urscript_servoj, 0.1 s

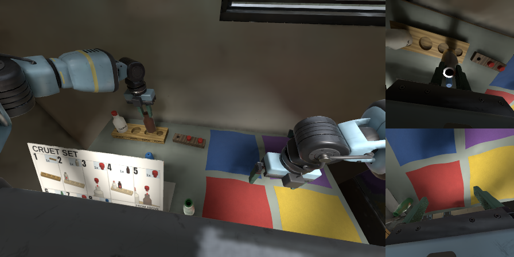R joints 126 49 -122 134 -91 69 -98, 330 -204 982, 0 0 -100, 0 -100 0, 110. L joints 115 35 -117 71 106 -72 33, 583 289 970, 0 -2 -100, 3 -100 2, 27. Torso joints 486. Base. Head 8 48. Camera 133 11 1407, 66 9 -74, 14 -99 0
servoj([2.2012, 0.8486, -2.1223, 2.3424, -1.5844, 1.2113, -1.7115]) # right
rq_move(0) # right
servoj([2.0001, 0.6144, -2.0386, 1.2373, 1.8458, -1.2649, 0.5771]) # left
rq_move(194) # left
set_torso([0.486])
set_base([0.000, 0.000, 0.0000])
set_head([0.1389, 0.8363])

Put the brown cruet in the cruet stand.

servoj([2.2018, 0.8496, -2.1222, 2.3430, -1.5844, 1.2115, -1.7116]) # right
servoj([1.9835, 0.6194, -2.0282, 1.1935, 1.8458, -1.2734, 0.4982]) # left
rq_move(205) # left
